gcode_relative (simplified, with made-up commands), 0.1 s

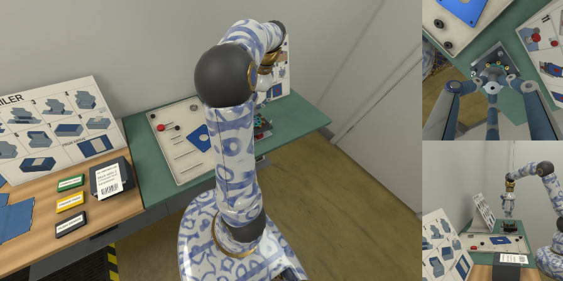R 393 -267 161, -1 1 -100, 39 -92 -1, 22, tips 0 -19 146, 17 10 146, -16 10 146. Base. Camera 7 117 612, 54 -27 -80, -45 -89 0

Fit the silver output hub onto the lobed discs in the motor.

G91 G1 X-1.1 Y-5.6 Z-4.2 A0.0 B0.0 C0.0 S7.3
